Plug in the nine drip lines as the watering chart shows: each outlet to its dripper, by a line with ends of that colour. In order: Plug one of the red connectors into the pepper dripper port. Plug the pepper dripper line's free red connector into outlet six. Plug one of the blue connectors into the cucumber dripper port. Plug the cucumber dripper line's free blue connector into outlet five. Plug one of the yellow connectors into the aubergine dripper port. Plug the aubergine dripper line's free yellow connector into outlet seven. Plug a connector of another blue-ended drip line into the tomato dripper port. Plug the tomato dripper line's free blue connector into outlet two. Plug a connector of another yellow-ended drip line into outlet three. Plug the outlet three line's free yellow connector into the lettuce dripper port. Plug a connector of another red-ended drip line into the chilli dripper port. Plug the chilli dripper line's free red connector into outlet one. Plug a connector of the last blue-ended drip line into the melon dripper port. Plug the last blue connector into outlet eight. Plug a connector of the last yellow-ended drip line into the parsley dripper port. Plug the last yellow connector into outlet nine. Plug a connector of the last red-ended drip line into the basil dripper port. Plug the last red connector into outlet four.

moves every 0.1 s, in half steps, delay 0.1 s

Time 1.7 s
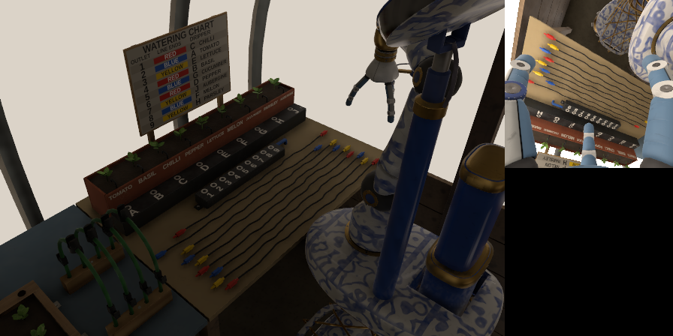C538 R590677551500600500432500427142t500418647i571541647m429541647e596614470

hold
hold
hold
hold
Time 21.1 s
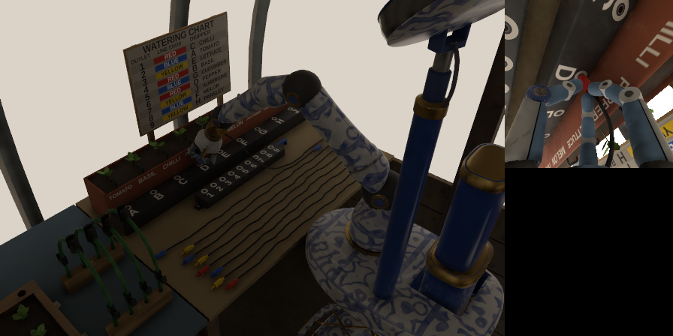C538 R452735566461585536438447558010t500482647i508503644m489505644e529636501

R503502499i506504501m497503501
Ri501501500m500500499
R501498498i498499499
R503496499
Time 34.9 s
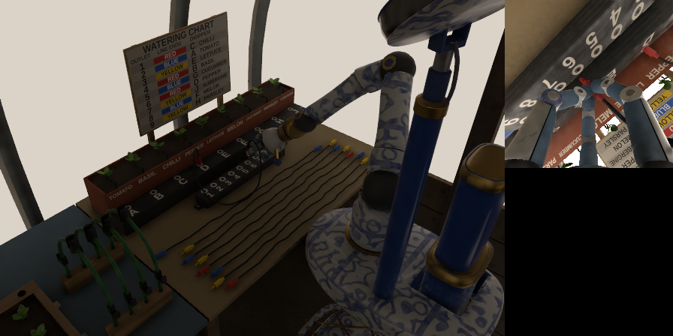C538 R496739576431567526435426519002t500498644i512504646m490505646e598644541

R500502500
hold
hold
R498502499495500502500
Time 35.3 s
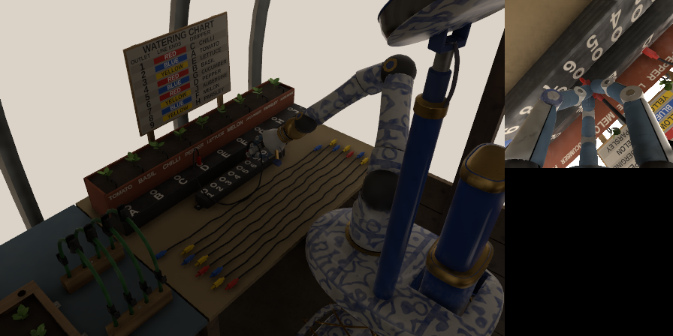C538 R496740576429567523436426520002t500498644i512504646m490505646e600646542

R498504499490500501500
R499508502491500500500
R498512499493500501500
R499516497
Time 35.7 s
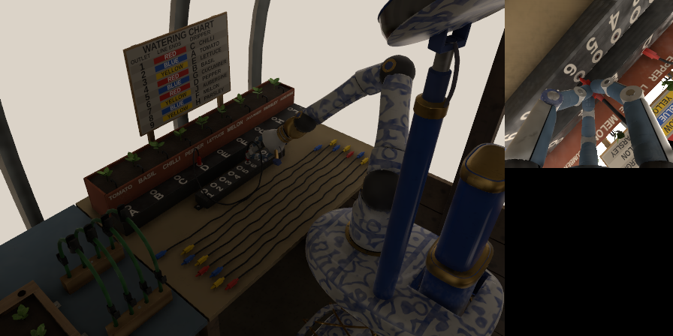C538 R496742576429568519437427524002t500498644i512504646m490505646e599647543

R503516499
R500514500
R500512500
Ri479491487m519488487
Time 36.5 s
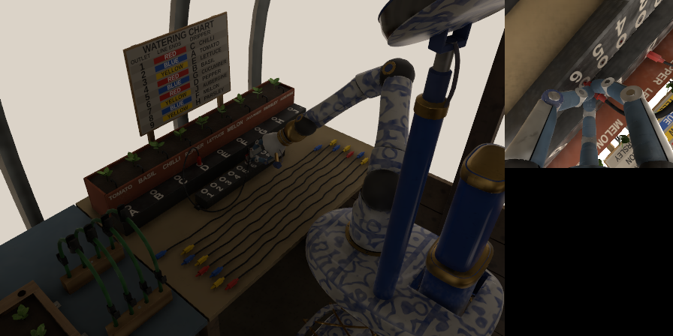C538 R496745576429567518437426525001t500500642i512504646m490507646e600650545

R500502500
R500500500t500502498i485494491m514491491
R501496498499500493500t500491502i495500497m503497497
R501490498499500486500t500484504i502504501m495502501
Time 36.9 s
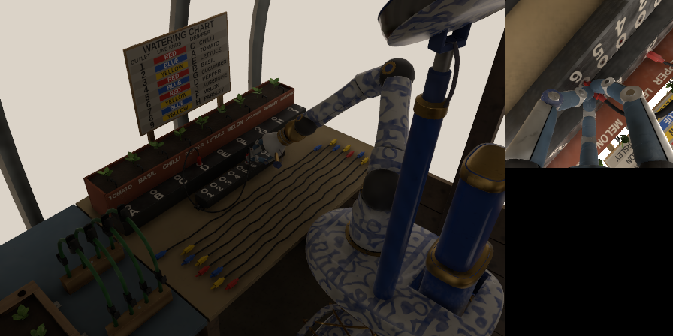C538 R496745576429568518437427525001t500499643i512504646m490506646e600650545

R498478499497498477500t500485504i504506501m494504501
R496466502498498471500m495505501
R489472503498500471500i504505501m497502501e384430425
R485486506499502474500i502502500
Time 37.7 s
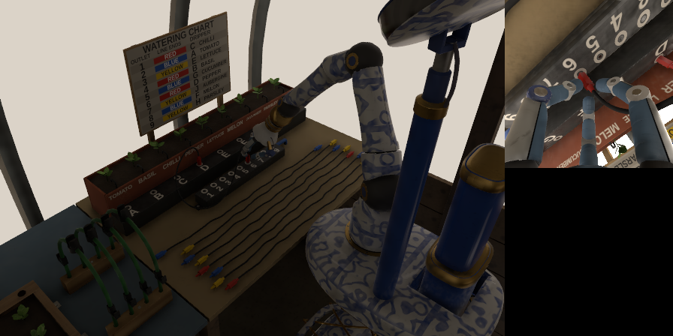C538 R495739577449585516420447527021t500482647i517510646m484509647e571630528

Ri499499500
hold
Ri494497499m508495498
Ri490494495m510494495
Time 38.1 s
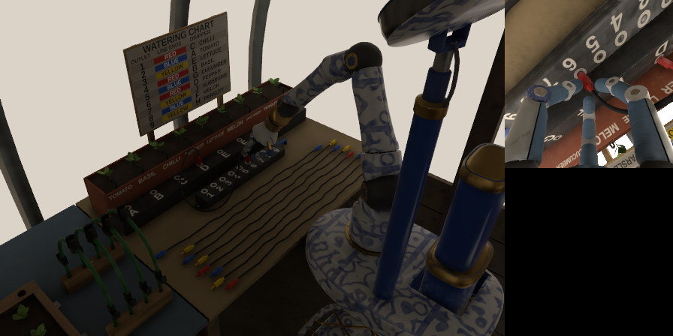C538 R494739577450585517419447526020t500482647i516509647m485509647e570630527

Ri490494495m510494495
Ri490495494m510494494
Ri490496494m510495494
Ri490497494
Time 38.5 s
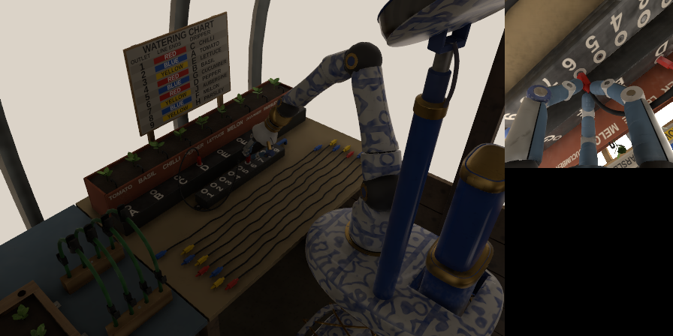C538 R494739577450585517419447526010t500482647i510504644m492504644e570630527

hold
Rm509498495
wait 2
R497510501
R496522500
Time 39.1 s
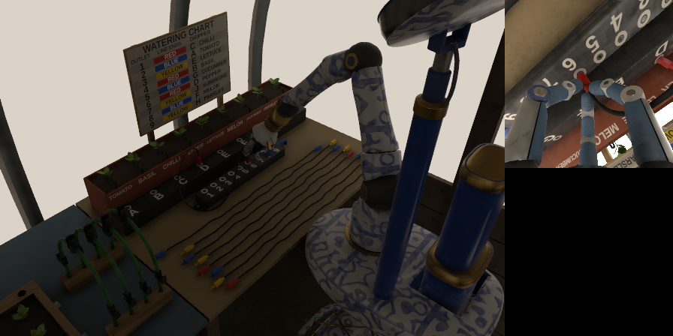C538 R494739577450585517419447526009t500482647i510503643m492503643e570630527

R498528499
R500530500
R500530500
R499528497i494497497m505497498
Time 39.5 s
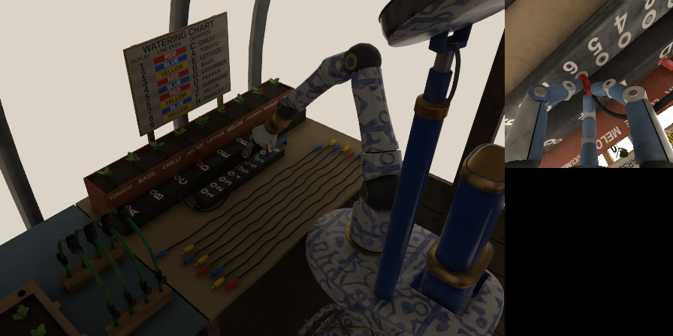C538 R494742577449584517420446526010t500482647i510506643m492506642e570632530

R499522497
R498520499
R496518500
hold
R494518499
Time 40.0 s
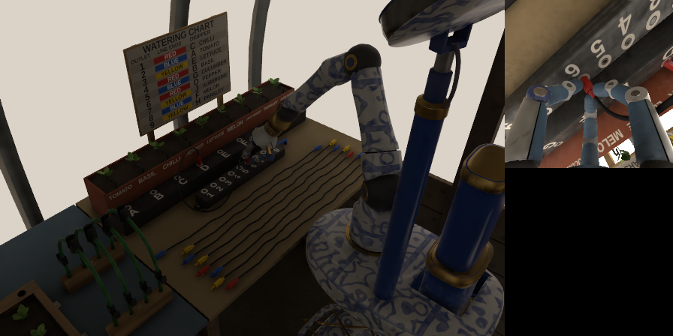C538 R494743577449584517420446526012t500482647i510509642m492508642e570633531

R494516499
R496508500
R498498499
R499488497
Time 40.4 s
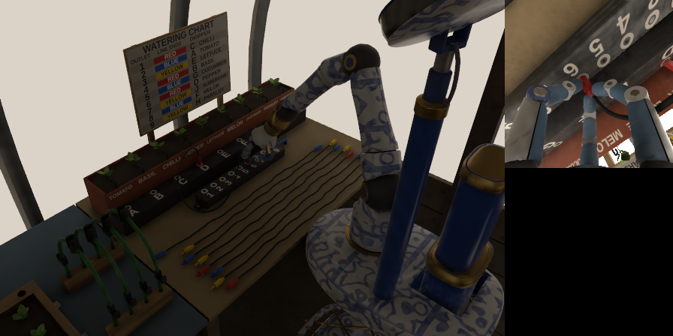C538 R493743577449584517420446526011t500482647i511507642m492506642e570633530

R499484497
R500486500i495498498
Rm506499497
hold
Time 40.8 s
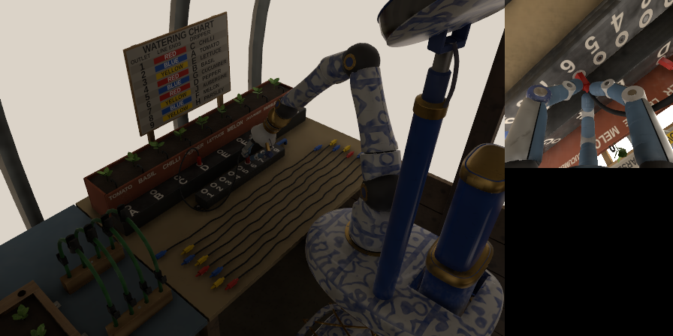C538 R493741577450585517419447526009t500482647i510504643m491503643e569631528

Rm505499498
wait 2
R501496498
R503496499
hold
Ri496499498m504498498
Ri496498498
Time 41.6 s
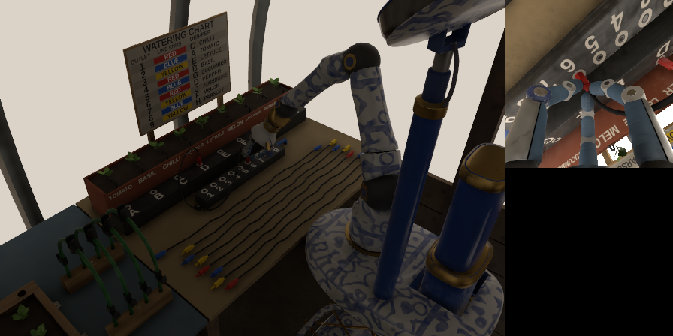C538 R493740577450585517419447526009t500482647i510503643m491503644e570631528

hold
Ri495497498
Rm503498499
Rt500498500i508508504m490508503
R501500498t500492500i516512504m483513503
R501502498t500488500i521516503m479516502
R503504499i519513501m488508501
R505502498t500495500i514509499m496502500
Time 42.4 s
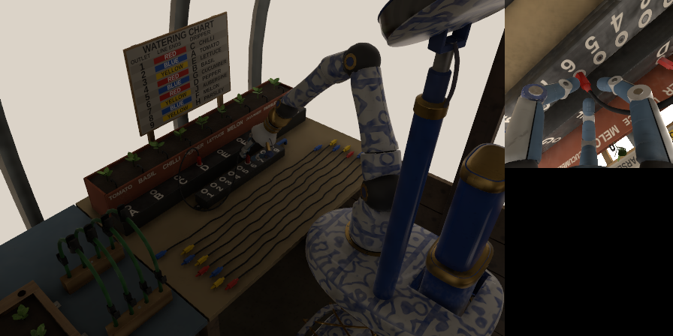C538 R493740577450585517419447526035t500475647i522513647m478513647e570631528

R509496496
R517490494i503502499
R531482490499496497500i497498500
R544474488499492493500i493495500
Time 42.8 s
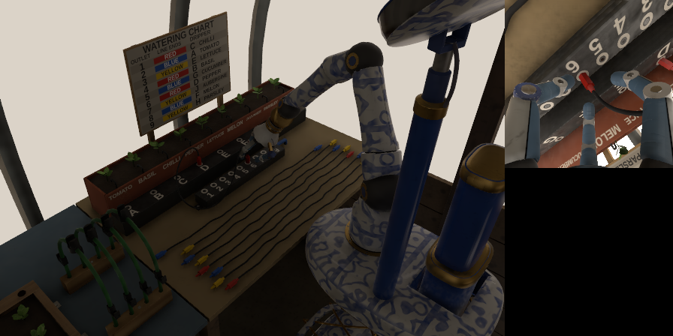C538 R496740576450585517419447526052t500470647i535521646m473515647e572630527

R553468488503486483500i492494500
R557462489505478475500
R558456491505468466500
R559456497507462460500
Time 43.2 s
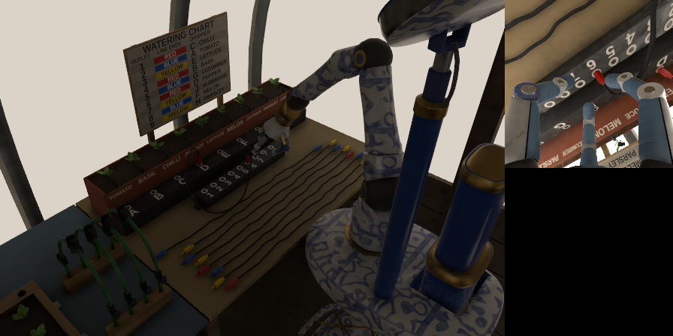C538 R507733573458590513412456516046t500470647i528516646m474515647e574624518

R558464503509460457500
R557474509509460457500
R554488522509462459500
R551504531509462459500
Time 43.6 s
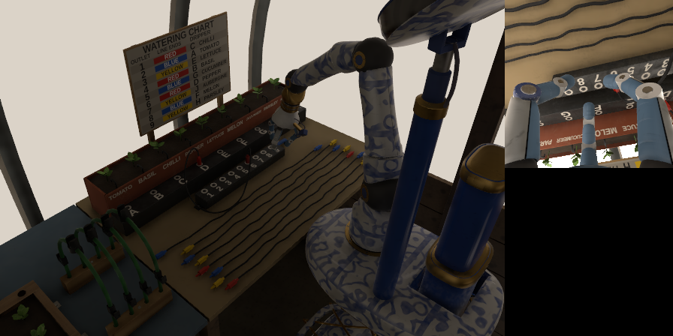C538 R521726573483598510402485486045t500470647i527515646m474515647e572621511

R549518539509464459500
R548528545511466460500
R546532549509466459500
R544534548510466458500
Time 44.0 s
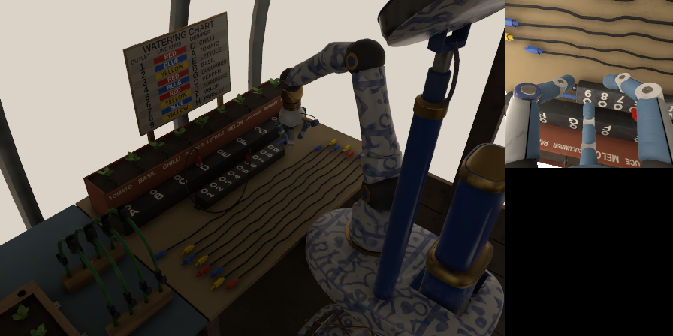C538 R533729582508598516410514459045t500470647i527515646m474515647e568624516

R544536548510466455500
R547536547510466455500
R546540549508470458500
R545544546506476462500
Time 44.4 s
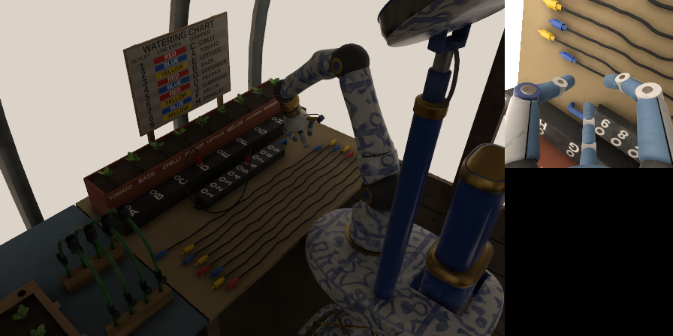C538 R544736593534590527433543440045t500470647i527515646m474515647e560630523

R541544542504482468500
R533540535504488477500
R523530524502492485500
R513518514500494491500
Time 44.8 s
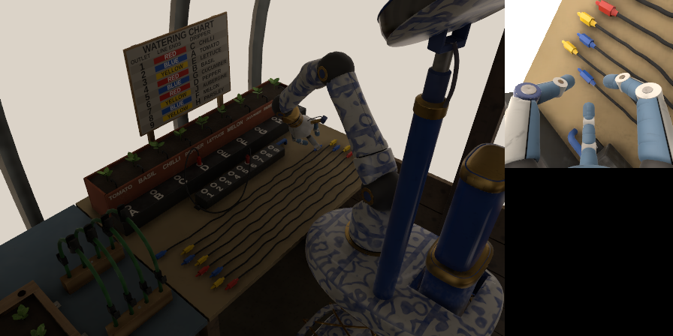C538 R553745602549580535453558433045t500470647i527515646m474515647e553639530

R508508507
hold
R500500500
hold
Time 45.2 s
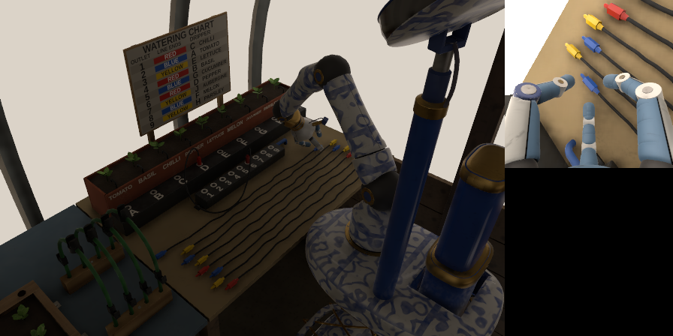C538 R555748604551578536457560432045t500470647i527515646m474515647e552641532

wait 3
R499502502
hold
R500500500
hold
Rt500501500
R502504504501502498500t500505500i496498500m504498500
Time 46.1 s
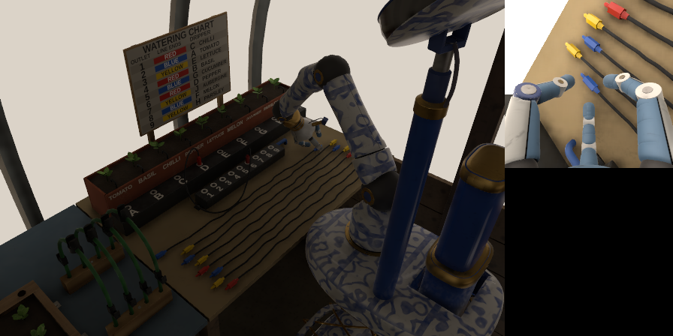C538 R555748604551578537457560432045t500470647i527515646m474515647e552641532

R507512511501506498500
R511520518500508500500t500505500m504497500
R510526519500508500500t500505500i496498500m504497500
R506526513500506500500t500505500m504497500
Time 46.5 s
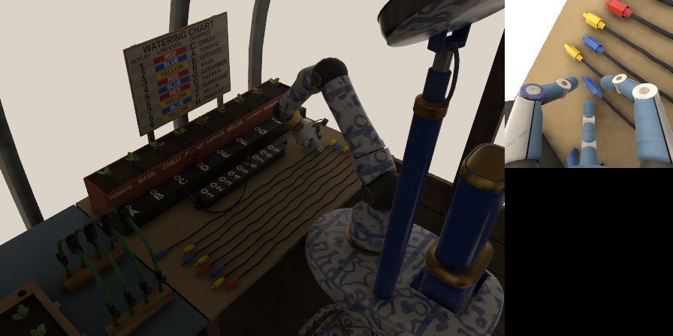C538 R557751607553577534455560434035t500476647i523513646m477513647e551644535

R504522505t500505500i497498500m505498500
R502512501t500505500i496498500m505498500
Rt500505500m504499501
R500504500500500500500t500505500i496498500m503500501
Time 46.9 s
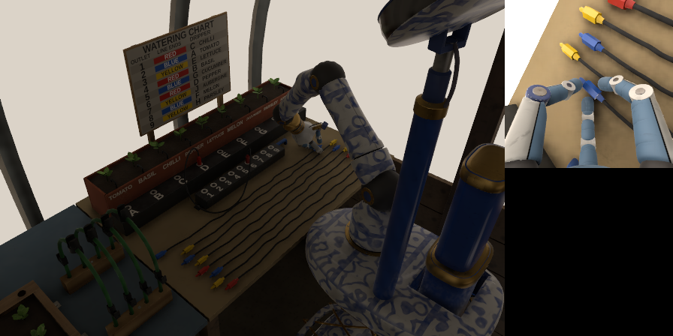C538 R557755608554577533453560435023t500482647i519511646m484507646e550648538

Rt500505500i496498500m504500501
Rt500505500m504500501
Rt500505500i496498501m504500501
Rt500505500i501500500m500502500
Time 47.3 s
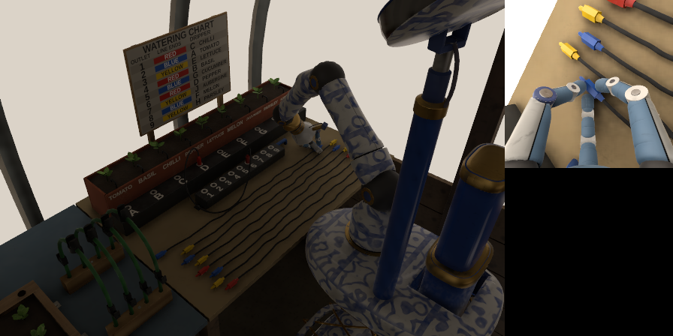C538 R557755608554577533453560436013t500488647i516509647m488505647e550648538

Rt500502500i499499500m502501500
Rt500505497i492496496m509497496
Rm509496496
Rt500506497i491496496m509496496
Rt500504498
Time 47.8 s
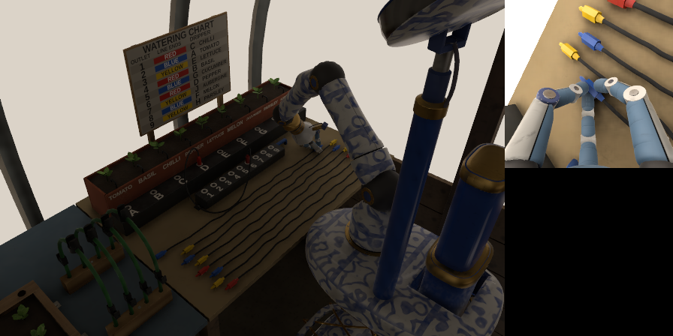C538 R557755608554577533453560436008t500491646i514508646m490504646e550648538

Rm507499497
R500496500
R500488500
R497474501502502505500t500504498i492497497
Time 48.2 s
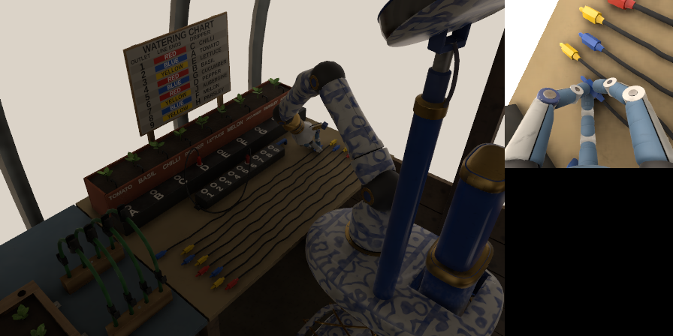C538 R557755608554577533453560435005t500493645i513507646m491503646e550648537

R490460501505508512500t500504498i491497496m509498496
R482450504509514521500t500505497i490497495m510497495
R472444505510520531500t500505497i490496495m511497494
R464442507513524542500t500506497i489496495m512496494
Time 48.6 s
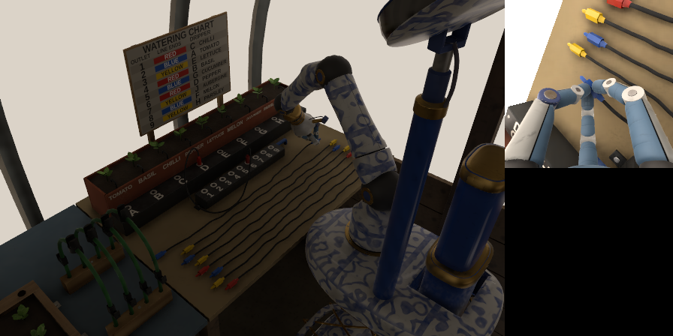C538 R554746608547582533441557442004t500494644i512506645m490503646e554642534

R458442509518526549500t500506497i488496495m513495493
R455442507520528550500t500507497i487496494m514494492
R453442506518526549500t500507496i487495493m516493491
R454446508518524549500t500508496i486495492m517492490
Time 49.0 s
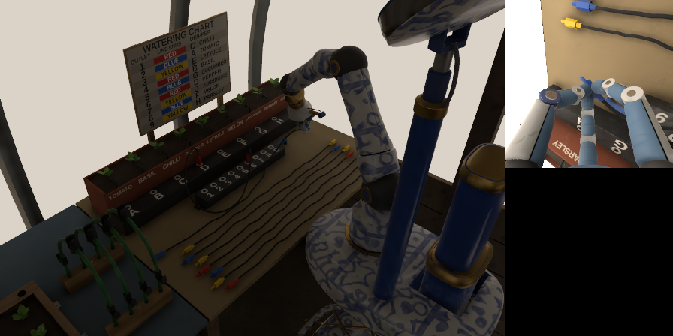C538 R544733610522590538414537464003t500495644i512506646m490504646e561633528

R451448509517524551500t500508495i485494491m518492489
R447454509514524549500t500509494i483494490m519491487
R442462509509524549500t500510494i482494490m520490487
R439470511506524550500t500510494i482491488m520490486
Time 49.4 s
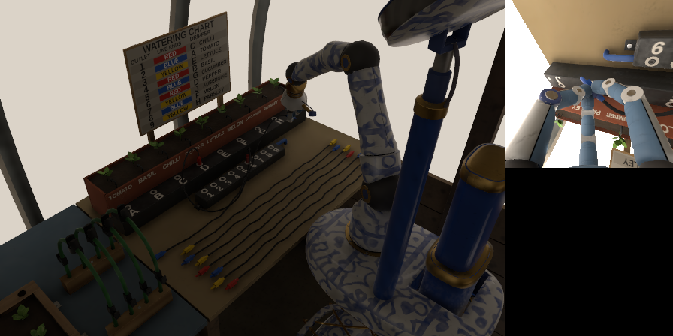C538 R531722612497588547401504485002t500496644i512506645m490504646e567627521

R436474512504526550500t500511493i481490487m521490485
R436482512499526550500
R439492511494526552500
R448508514490528554500
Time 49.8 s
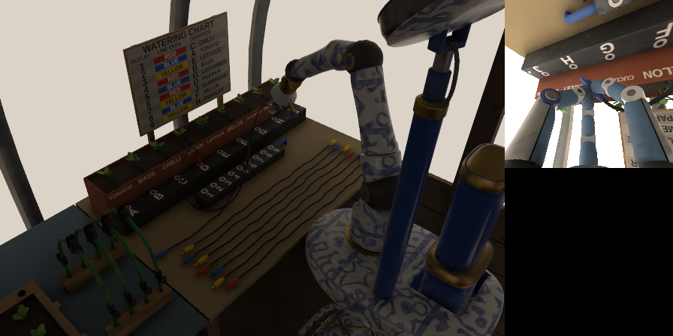C538 R516717615474582551406467505002t500497643i512505645m491504646e569626521

R456528517489528556500
R468546516488528553500
R478560515486528549500
R485560514485524542500
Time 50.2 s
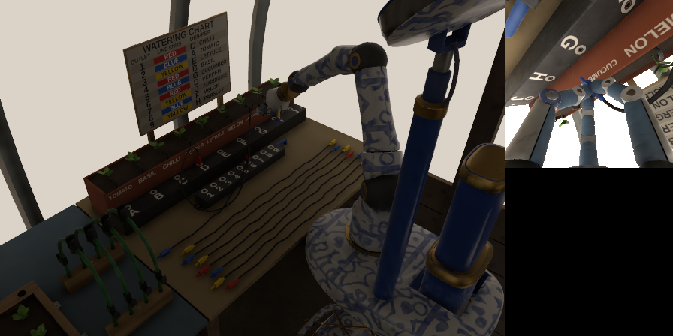C538 R507723619454572552430435529002t500497643i512505645m491504646e574631529

R489554512486518533500
R492540507489512524500
R495524504493506512500
R497512501497502505500
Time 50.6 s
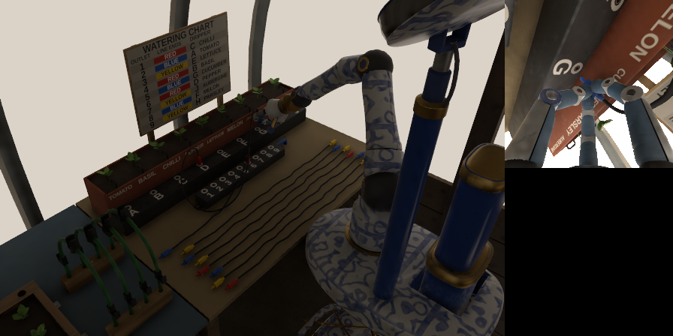C538 R504733621446566552450425544002t500497643i512505645m491504646e582642541

R500506500
hold
hold
hold
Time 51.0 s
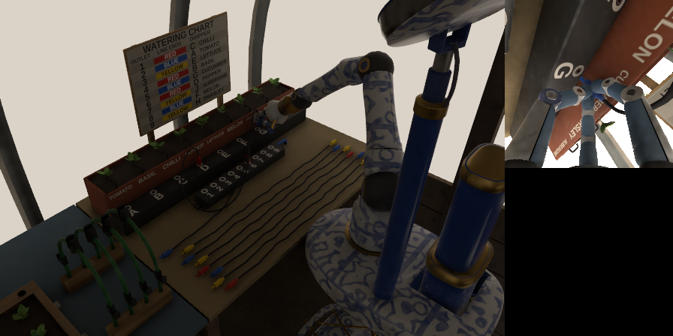C538 R504734621445566552451425544002t500497643i512505645m491504646e584643542

hold
hold
R498504499496500502500
R496508500494500503500
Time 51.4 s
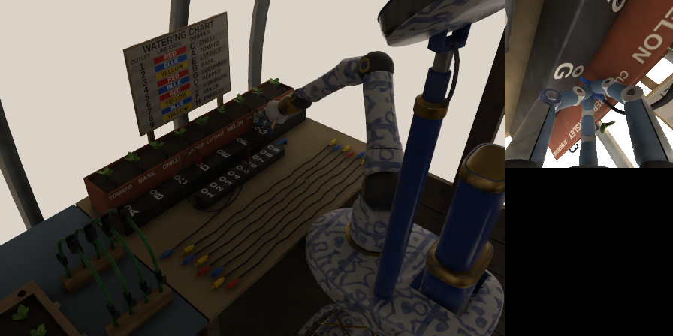C538 R504734621445566551451425545002t500497643i512505645m491504646e584643542

R496512500
R497514498497500501500
R499516497
R501514498
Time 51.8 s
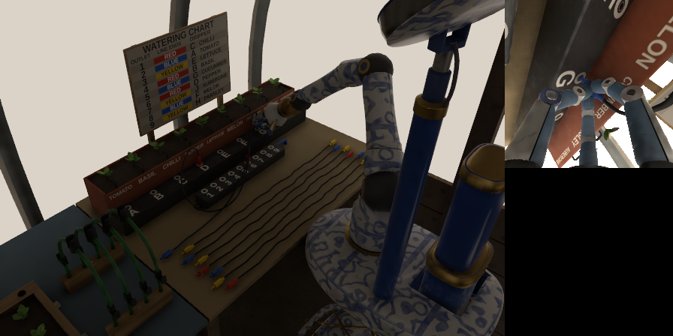C538 R503737621444567549452426547002t500497643i512505645m491504646e584645544

R500514500t500510494
R500514500
hold
hold
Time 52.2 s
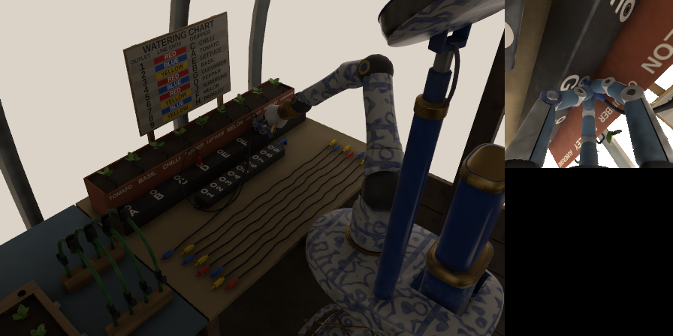C538 R504739620444566549453425547001t500498643i513504645m491505646e584647545

hold
R500502500
R498500499498500499500t500504497i484494491m516491490
R498496499496500495500t500493501i494500497m504498496
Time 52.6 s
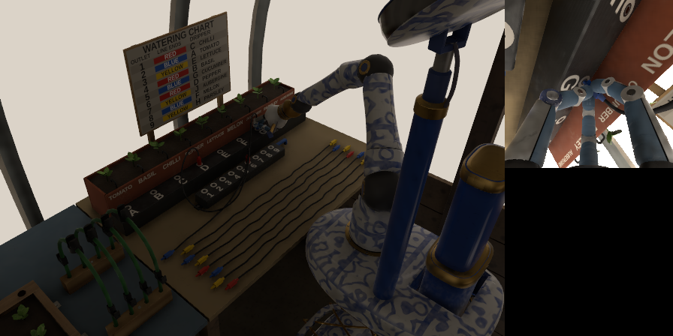C538 R504739620444567549453425547001t500498643i513504645m491505646e585647545

R498488499493500489500t500486504i502504501m495503500
R497476501486500480500t500486504i503506502m493505501
R496466502482500476500i504507502m494506502
R494472506483500477500m496503501
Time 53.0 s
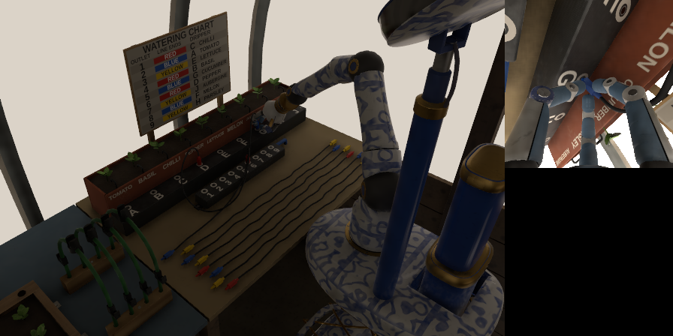C538 R503736620451576543445435552016t500484646i514507646m486507646e576642541

R493486508484502479500i502503500m499501500
R494496506491502488500i502502500
R496500502498500495500
hold
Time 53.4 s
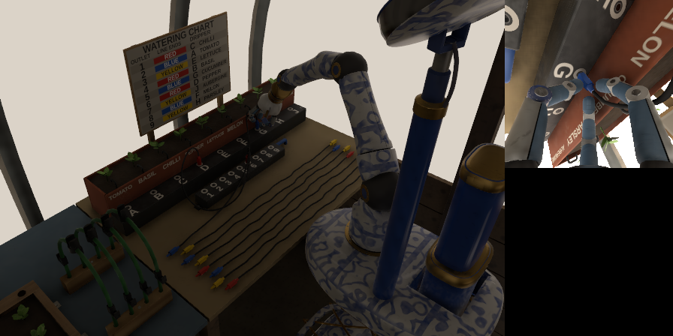C538 R502733622461585536438447558021t500482647i516510647m484509647e565641538

hold
Ri492495497m509495496
Ri490493495m510494495
Ri490494495m510494495
Ri491494494m509495494
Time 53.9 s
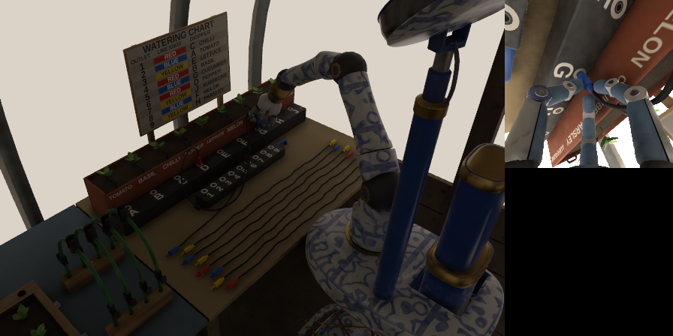C538 R502733621461585536438447558013t500482647i512507645m490506644e564641538

Ri490495494m510495494
Rm509496494
Ri491497495m509498495
hold
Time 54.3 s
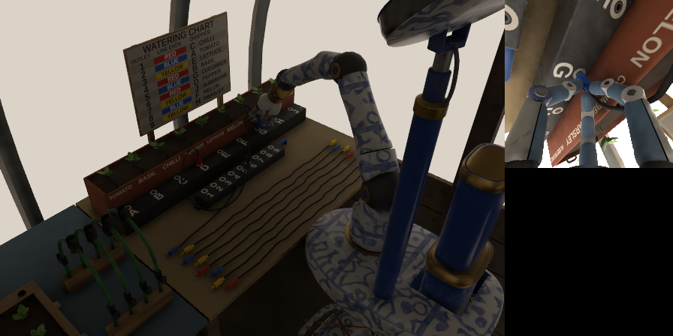C538 R502733622461585536438447558008t500482647i510504643m492502642e564641538

hold
R500512500
R499524502
R500532500
R500536500
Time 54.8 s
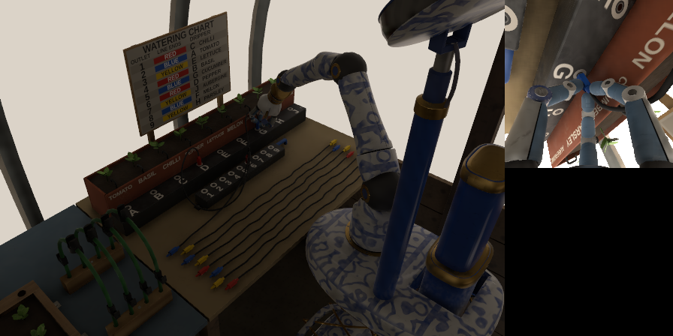C538 R502734622461584537438446557009t500482647i510505642m493503641e564642538

R500534500i490495495
R500534496i490495495m505497498
R497532498i492495496
hold
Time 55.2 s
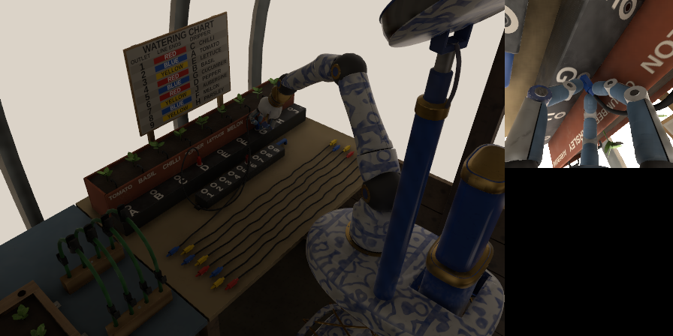C538 R503737622461584538439445557012t500482647i511508643m493507640e564643539

R495530502
hold
R495530502
R495528502
R495516502
R496504500
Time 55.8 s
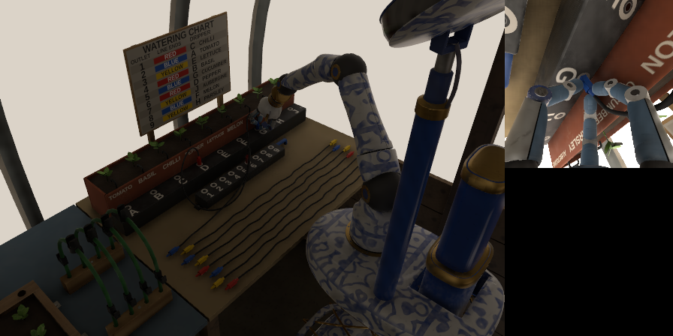C538 R503737622461584538438446557011t500482647i511507642m493506639e564643539

R497492498
R498484499
R498486499i494498497
hold
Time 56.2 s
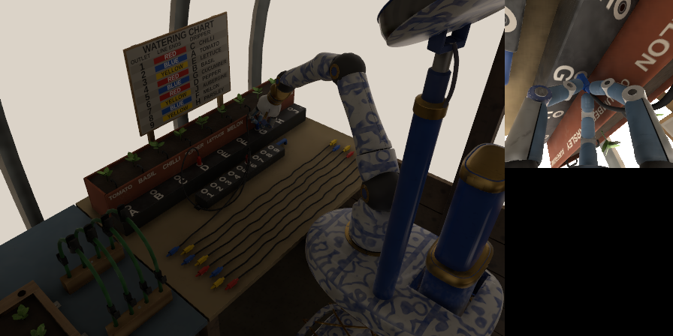C538 R502735622461585536438447558009t500482647i510503643m492503642e564643539

Ri495500498
Rm506499498
Ri495499498
hold
R501496498
R501494498
hold
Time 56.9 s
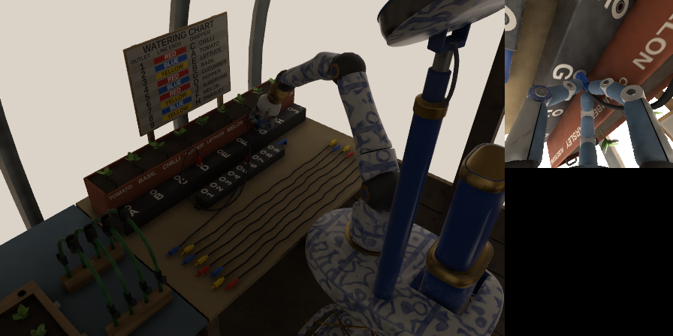C538 R502735622461585536438447558008t500482647i510502643m492502642e564642538

hold
Ri495499498m505499498
Rm504499498
R501498498t500495500i510510504m487511505
R501500498t500490500i518516504m479517505
R501502498t500489500i522518503m476518504
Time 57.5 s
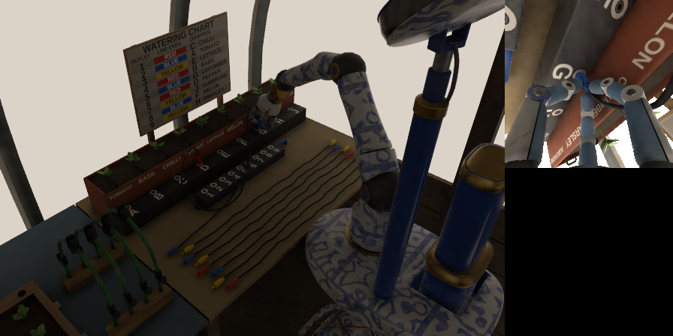C538 R502734622461585536438447558016t500480647i513505645m488506645e564642538

R502504497i519515501m488507501
R506500494i513510500m497501500
R509494492i508507500m502499500
R517486482497502501500i504504500
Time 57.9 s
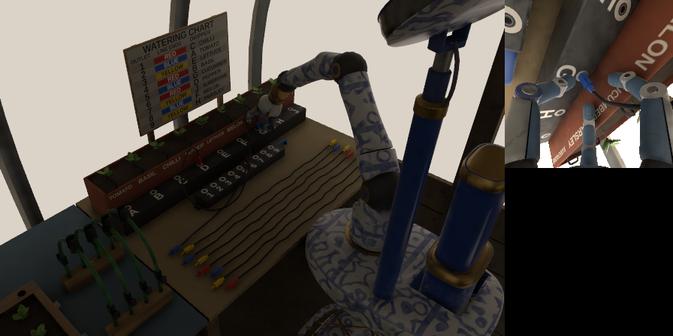C538 R503735621461585536438447558051t500471647i533520647m472516647e564642538

R528480467496504500500i500501500m502499500
R538472450492508498500i498499500
R546470432483516497500i496497500
R550472416472524496500i493494500
